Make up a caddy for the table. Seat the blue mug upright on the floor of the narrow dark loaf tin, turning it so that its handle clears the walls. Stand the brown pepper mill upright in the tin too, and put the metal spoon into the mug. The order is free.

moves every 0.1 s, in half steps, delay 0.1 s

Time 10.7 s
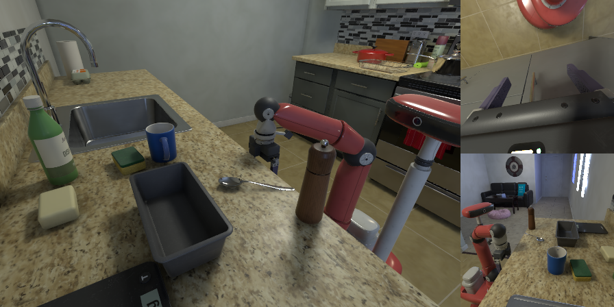C530 R526620423500600500547500412110e605597422

hold
R500496500
R500484500e500484500
R498468501e500466500
R499454503e498456501
R501448502e497456499
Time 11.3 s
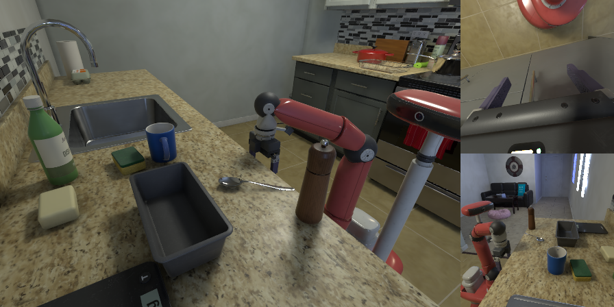C530 R526615423500600500547500412110e605594422

R500450500e497458499
R500456500e499458498
R499460503e500458500
R499458503e500458500
R501458502e500458500
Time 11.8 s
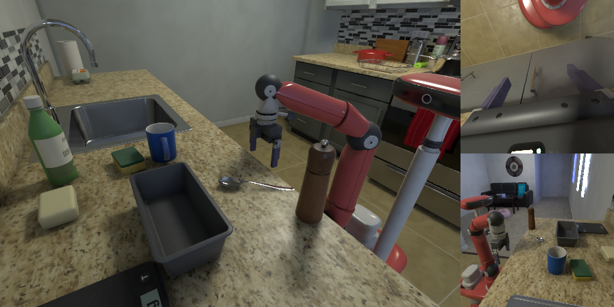C530 R526602423500600500547500412110e604582422

R500460500e502458499
R500470500e506458501
R500484500e506474501
hold
R499500503
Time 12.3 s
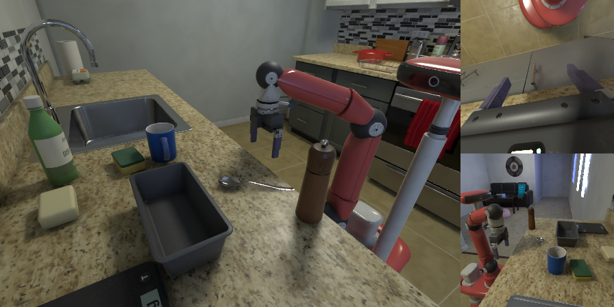C530 R526595423500600500547500412110e605572422

hold
hold
R489490502501498504500
R477480506499494510500
R457468507494490521500
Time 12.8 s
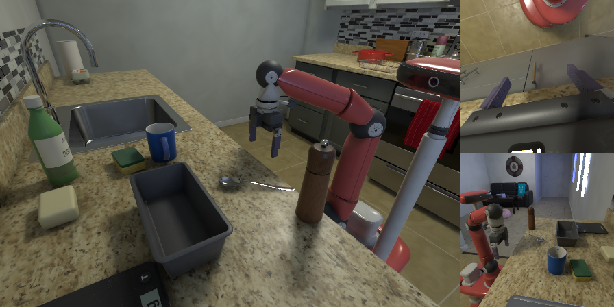C530 R525593423498600500549501413110e605572422

R435460507489486531500
R412454501481482537500
R398452495474478537500
R390456489467476537500
R389460485464476536500
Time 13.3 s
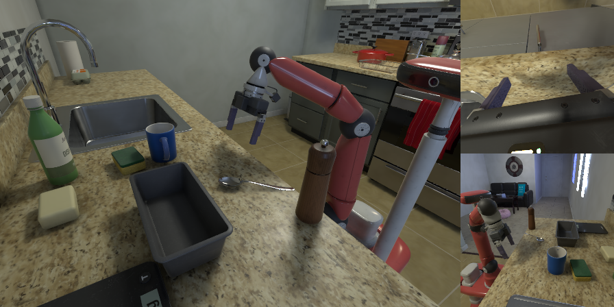C530 R504582423471594482561504421110e596572421

R389462481461478535500
R389462478457478536500
R390460479455478537500
R391456481456478539500
R394454482458476538500
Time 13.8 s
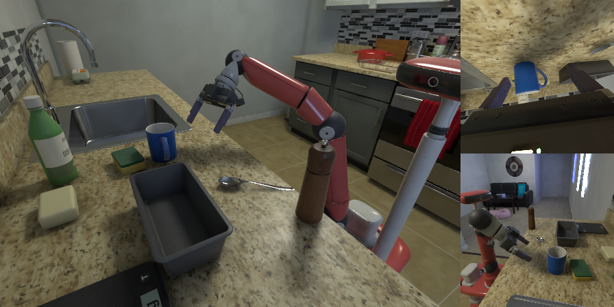C530 R474572418452567443576499435110e575574421

R399456481458474535500
R415466477459474529500
R437478477461474524500
R465490480469480516500
R486500486480486506500
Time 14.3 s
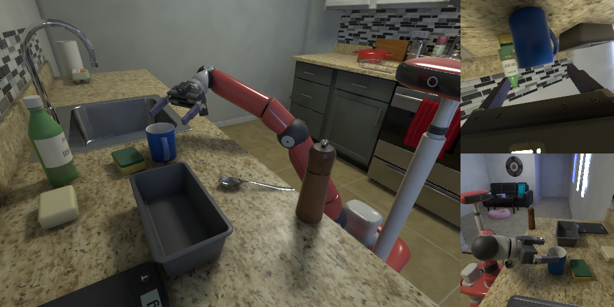C530 R451564412456529415589501454110e550584429

R499498488489494502500
R502500496496498501500
hold
hold
hold
hold
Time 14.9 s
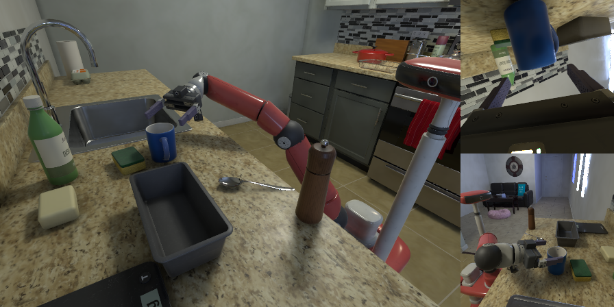C530 R450564411459523412591500458110e548586430

R503498498
R505498497
hold
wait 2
R499502491
R494510480
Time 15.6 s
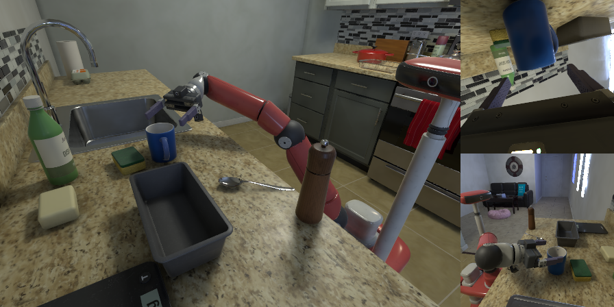C530 R450565410459523412591500458110e548585430

R490522471
R488528467
R491526472
R495520482
R499510491
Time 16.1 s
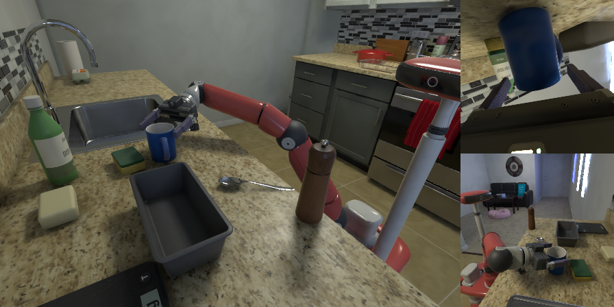C530 R447571403459523412591500458110e549584426

hold
hold
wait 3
R501498502
hold
hold
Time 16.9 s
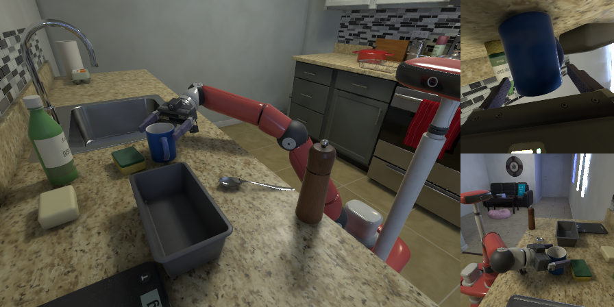C530 R447572403459523412591500458110e549584426

hold
R503498501500500500460
R503498501500500500460
R503498501500500500460
R502498499500500500460
R502498499500500500460
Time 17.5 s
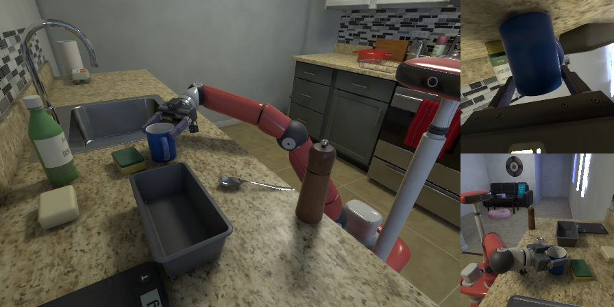C530 R447572403459523412591500458079e549584426

R502498499500500500490
R502498499500500500490
R502498499500500500490
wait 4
R503488501
R504476499
R505460497
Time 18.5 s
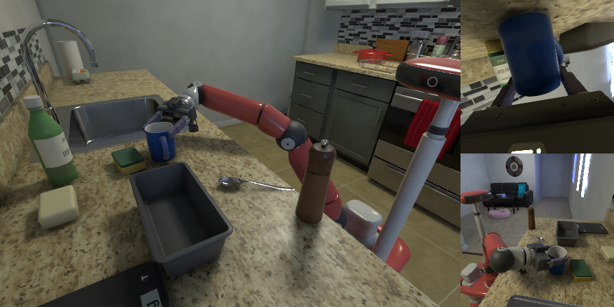C530 R447571403459523412591499458078e549584426

R507450493
R514448481498502501500
R524454465498504501500
R537460440499506503500
R542464422501506502500
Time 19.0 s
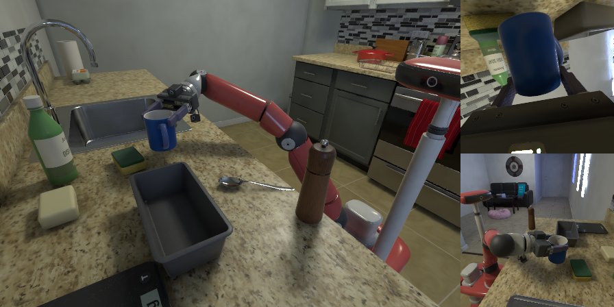C530 R450559397457523413590500456078e549584426

R539462411500502500500
R531458410500498500500
R526462406500494500500
R527468400500494500500
R524484400498494501500
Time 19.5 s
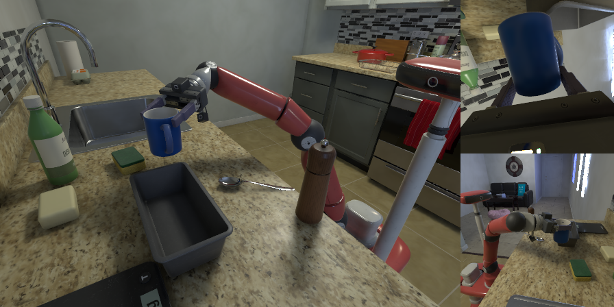C530 R458550373458523412590500457078e559579417

R524494400498494501500
R519502410500494500500
R518502426500494500500
R514498450
R510494472
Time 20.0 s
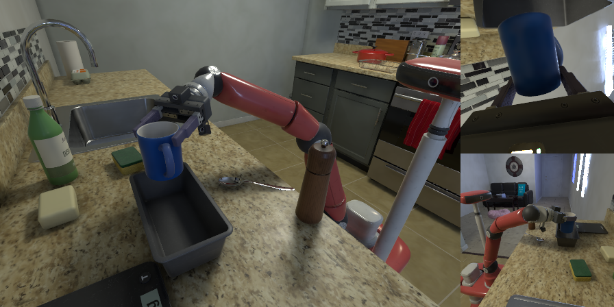C530 R463550349462523410592500461078e561578411

R507494488500498500500
hold
hold
hold
hold
hold
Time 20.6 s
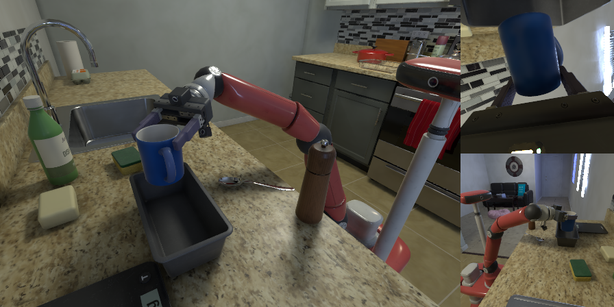C530 R464549346463523410593500462078e561579409

R501496504
hold
R501498504
hold
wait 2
R503506501
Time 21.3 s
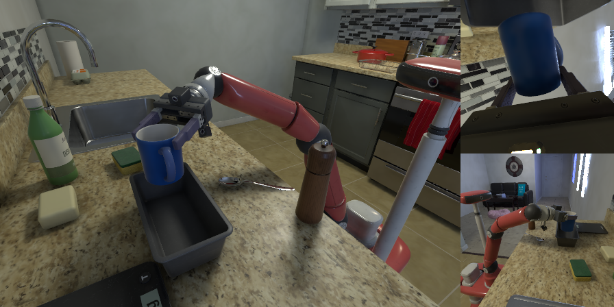C530 R464549346463523410593500462078e561579409

R503518501
R501536502
R501550502
R501556502
R501552502
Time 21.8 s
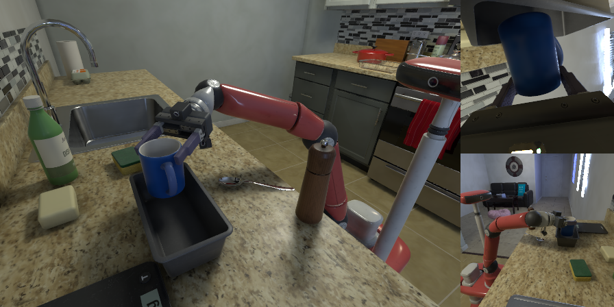C530 R464558346463523410593500462078e565577410

R502542503
R502532503
R501522502
R501518502
R501514502
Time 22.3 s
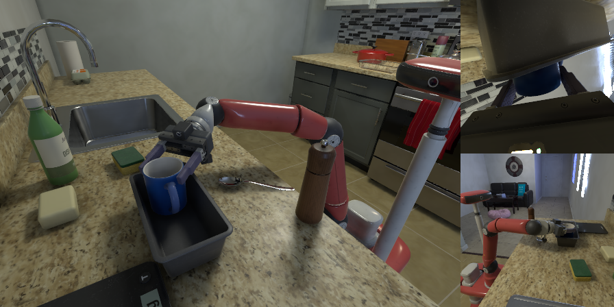C530 R464569346463523410593500462078e569576411

R502512503
hold
hold
R501500502499500498500
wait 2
R501500502500500500528
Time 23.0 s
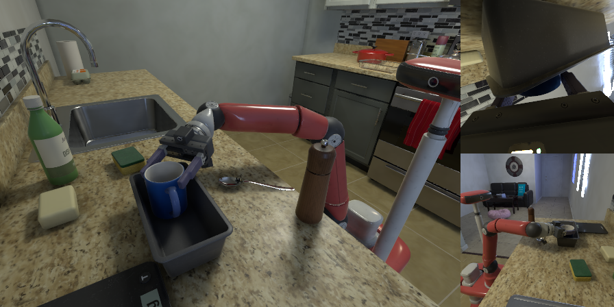C530 R464571346463523410593500462078e570575412

hold
hold
hold
R501498502
hold
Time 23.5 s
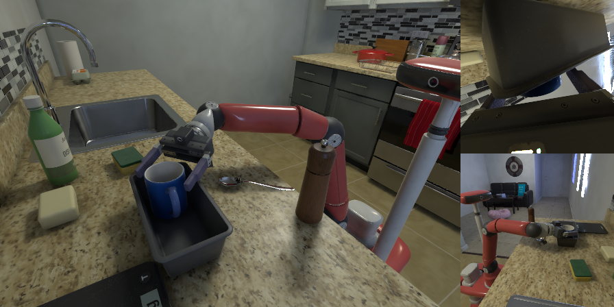C530 R464571346463523410593500462106e570575412

hold
R504492509
R507484517
R513470530
R519460540
R530456545
R540460543497498499500
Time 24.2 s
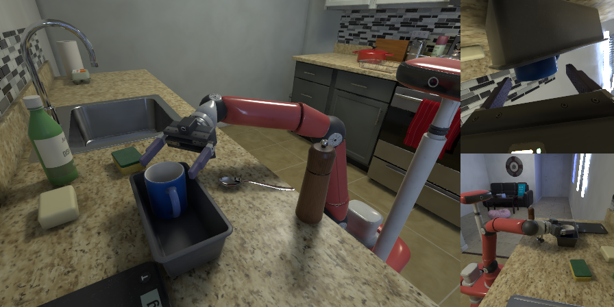C530 R466566351463523410593500462106e572575413

R563470533
R582480522496496501500
R598484517496494501500
R602490516496494501500
R605492514496494501500
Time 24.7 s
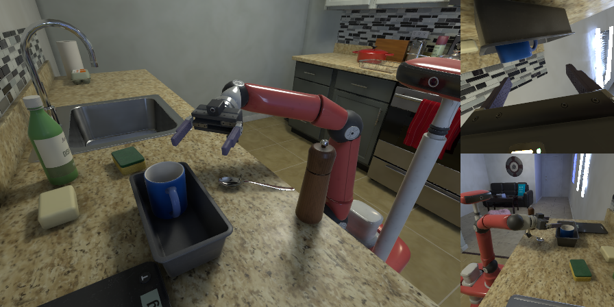C530 R484559359465520408594499465106e588572418

R607490513496492501476e589504532
R604490512497492502500
R604492512497492502500
R605494507496492501500
R605494500494492502500
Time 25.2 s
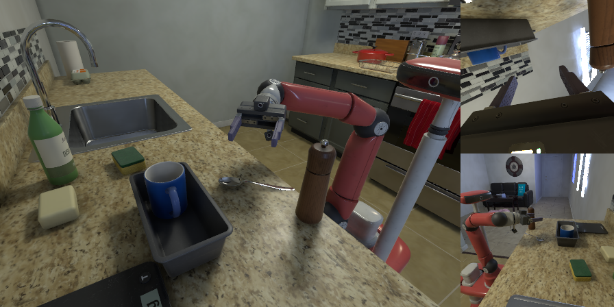C530 R512556362471515406596499470082e612573426

R603494492492492503500
R597496483494494502500
R576498473494494502500
R553498467495496503500
R527500468497496502500
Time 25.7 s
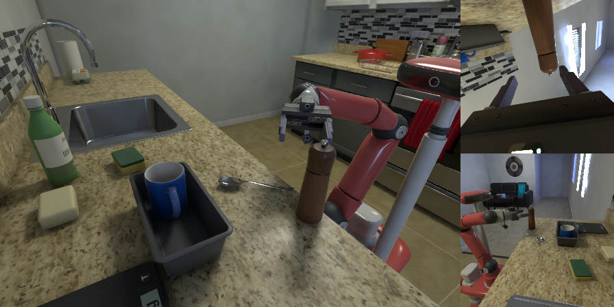C530 R539555359476509403597500476082e632580433

R509500474
R497502488
hold
hold
R498500501
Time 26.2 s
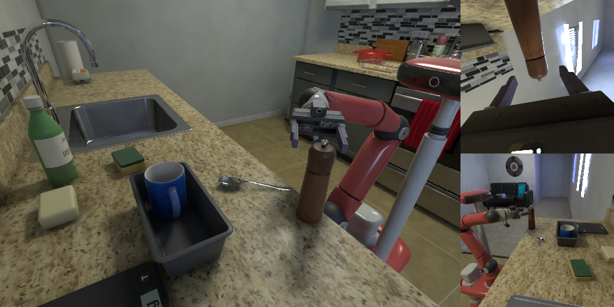C530 R542555354478507403597500478082e633581434

hold
hold
R496500501
hold
R496500501
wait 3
R496500493
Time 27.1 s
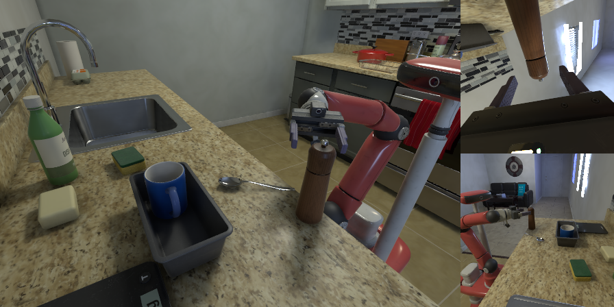C530 R542556353478507403597500478082e633581434

R493502483
R489504466
R489506455
R489506452e484490484
R488504457
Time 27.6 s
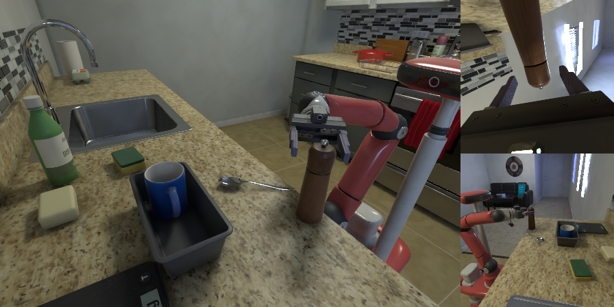C530 R540557345478507403598500478082e630580433

R489502469
R494502480
R496502491
hold
hold
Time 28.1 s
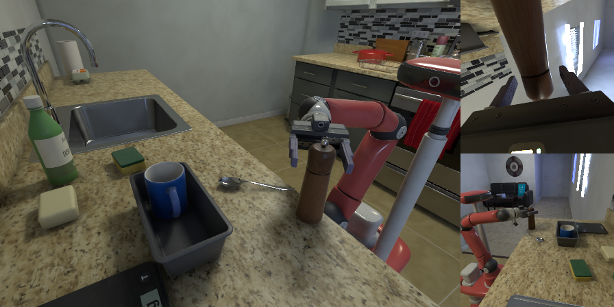C530 R539557338478507403598500478082e627578430

hold
R499500503499500498460
R499500503499500498460
R498498501500500500460
R498498501500500500460
R498500501500500500460
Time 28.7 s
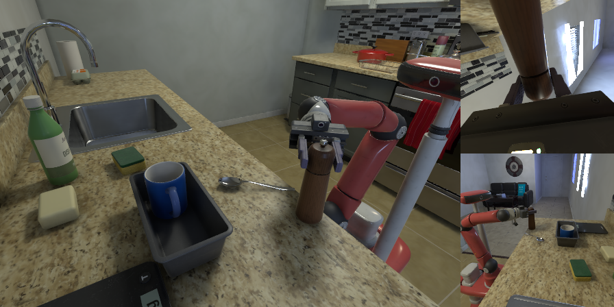C530 R539557338478507403598500478047e627578430

R499500503500500500490
R498500501500500500490
R498500501500500500490
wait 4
R498488501
R498476501
R496458501
R490448499
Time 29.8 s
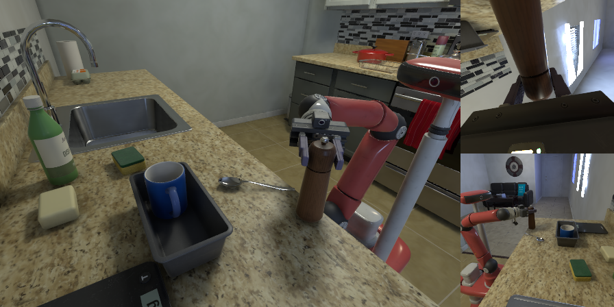C530 R539555338478507403598500478046e627578430

R474448493498502501500
R453454488497506499500
R428464478499510498500
R409470472500510500500
R399472467498512501500
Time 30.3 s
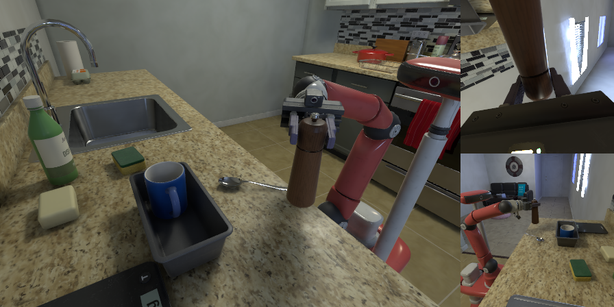C530 R529543335474507404597500474046e616574425

R396472466498512501500
R394472467498512501500
R395474469500512500500
R395482469499512498500
R397490468497512499500
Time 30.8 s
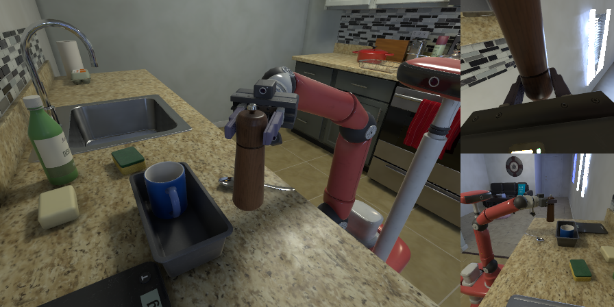C530 R501536326464508407593500464046e591572415

R406496471498512501500
R422498477498510501500
R445494486498506501500
R466494492500504500500
hold
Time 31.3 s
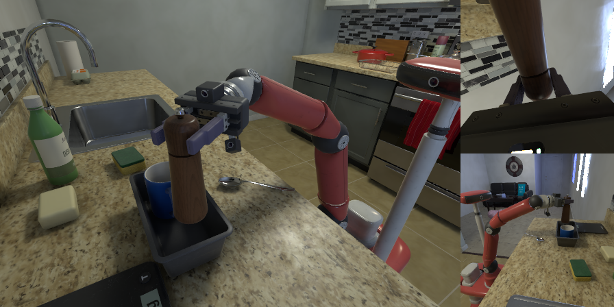C530 R478536318456507410590500456046e570576407

hold
R502496503
hold
hold
hold
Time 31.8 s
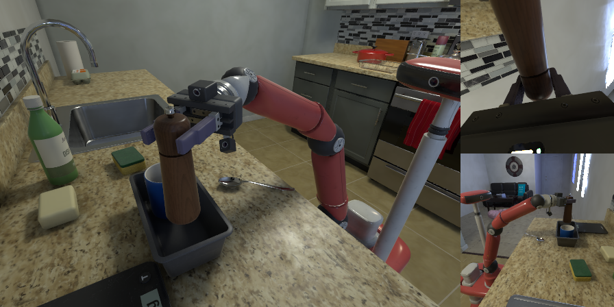C530 R476535317455507411589500455046e568577405

hold
R503496505
hold
R503496505
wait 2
R502506503
R502518503
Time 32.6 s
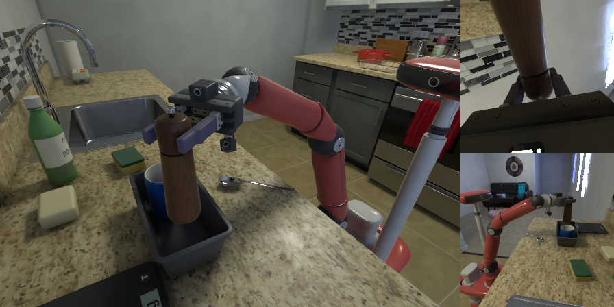C530 R477535318455507411589500455046e568576406

R503536505
R502550506
R502556503
R501554502
R501544502
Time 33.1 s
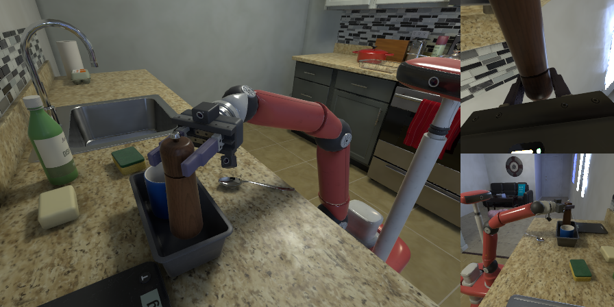C530 R477546318455507411589500455046e574574409

R501532504
R501522504
R502518503
R501516502
R501512502
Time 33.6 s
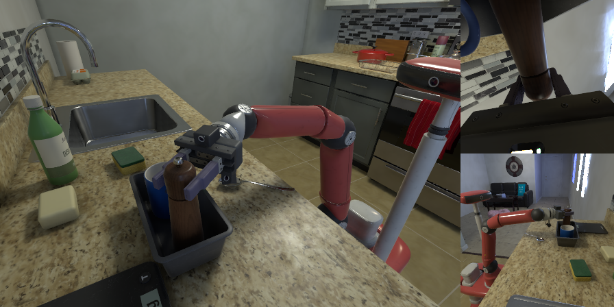C530 R477555318455507411589500455046e577574410

R499506503
hold
hold
R501500502500500500533
hold
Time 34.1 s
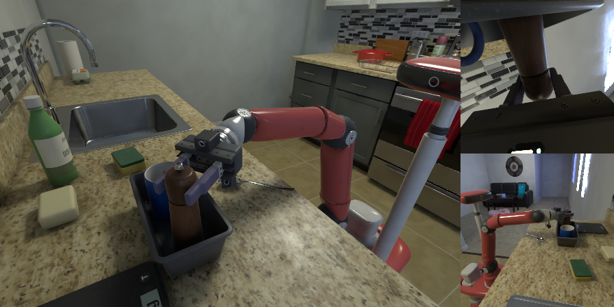C530 R477556318455507411589500455046e577574411

hold
R501498504
hold
hold
hold
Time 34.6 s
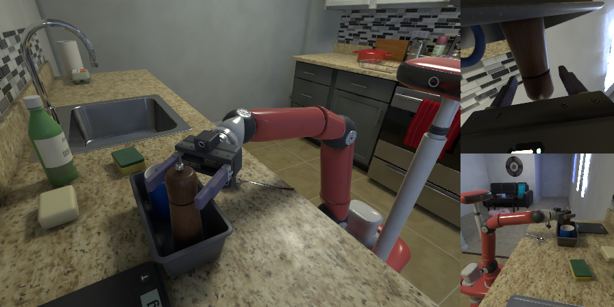C530 R477557318455507411589500455079e578574411

hold
R507496510
R513494523
R520488542
R528484556
R537484574504502495500
R544490584509504489500
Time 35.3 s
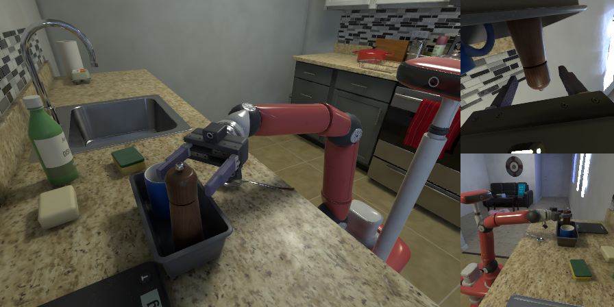C530 R481555325455507411589500455079e584572413

R549504580522512476500
R548520569534520461500
R547530563539528455500
R546536558539534455500
R548536557536538457500
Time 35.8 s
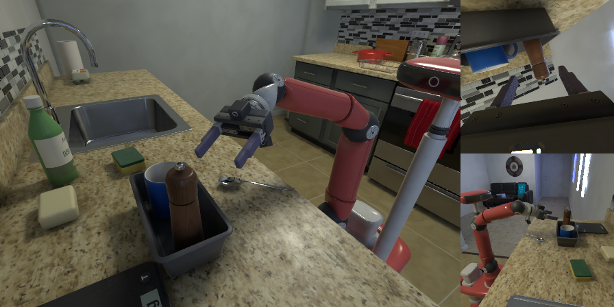C530 R493558344450538423581489442079e597572417

R551536555536540460460
R550536553536544460460
R549536549534546461463
R550534546531548463500
R552532542529548464500
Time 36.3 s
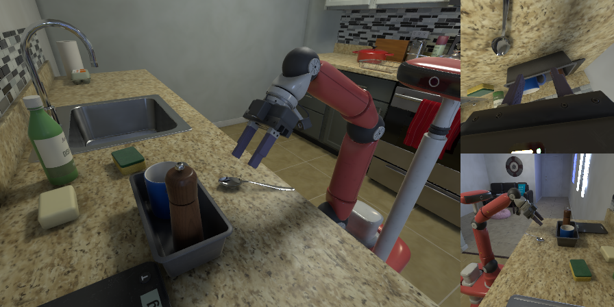C530 R506567358449577462547488413044e599572416

R555530536525548462500
R553532529519548461500
R544534523513544462500
R532536515507536467500
R517530508502524474500
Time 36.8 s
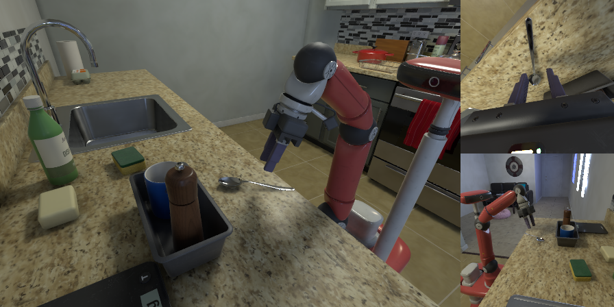C530 R520576367470595498503498400036e592572413

R508520504501514483500
R504510502
R501504502501502497500
hold
hold
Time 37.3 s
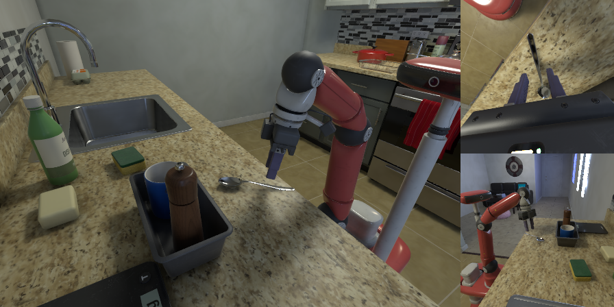C530 R522581368483598502489500401036e588572412

hold
hold
R499506503
R499514503
R498526501
R497532502
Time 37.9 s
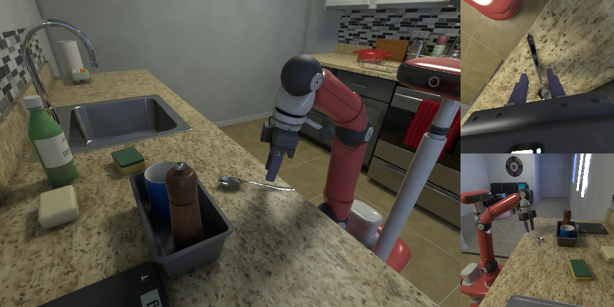C530 R522583368483598502489501401036e589572413

R497532502
R498526504
R499522503
R498516501
R498508501
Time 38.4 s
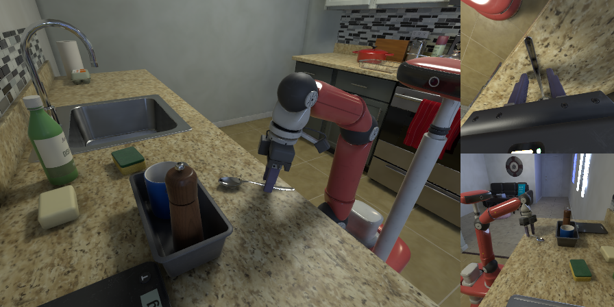C530 R521591368483598502489501401036e594572414

hold
hold
R502498503498500501464
hold
hold
hold
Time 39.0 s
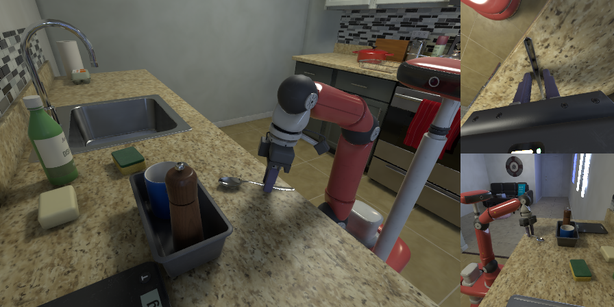C530 R521592368482598502489500401016e595572414

hold
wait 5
R498500501
hold
hold
hold
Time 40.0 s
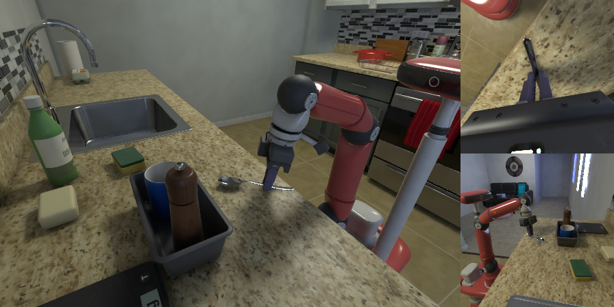C530 R521592368482598502489500401008e594572414

R500490500
R500478500
R499462503
R497450502497504502500
R484444498489512509500
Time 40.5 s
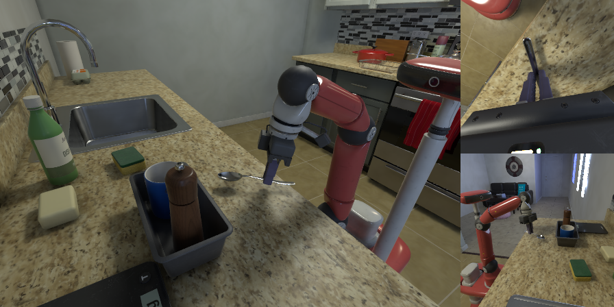C530 R521586368482598502489500401008e592572413

R471442496481520518500
R463446491469526523500
R458452487459528522500
R460454486455530518500
R461452485450528512500
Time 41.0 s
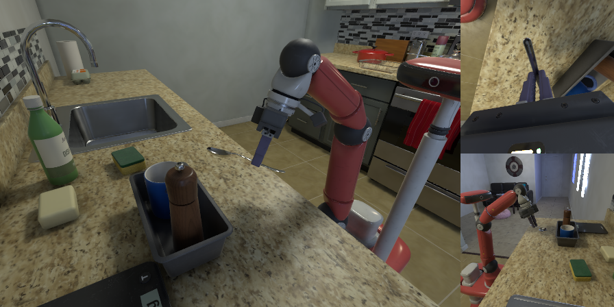C530 R512572365466592483471472409008e589572413

R463448484450526507500
R465446483447524504500
R465442483445522501500
R466436484444520499500
R467434486445518496500
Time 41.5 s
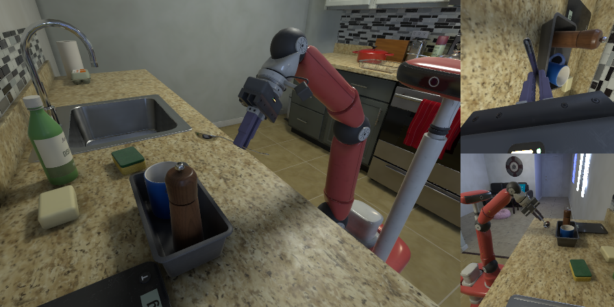C530 R502558360455575451454434441008e589572414

R468432488446516495500
R468432488445514493500
R466430489444512492500
R466434489443512487500
R464438493444510484500
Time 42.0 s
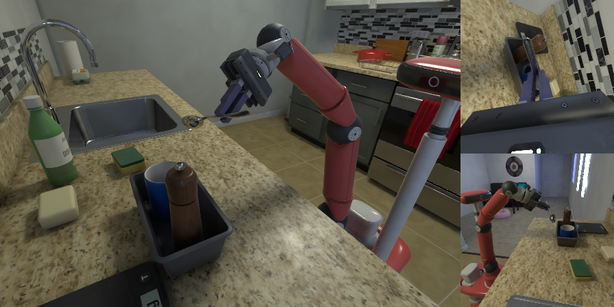C530 R493540356451547426443419487008e584572416

R464446493446508483500
R460456493447508478500
R458474494451506473500
R453490498455504468500
R451506499457504461500
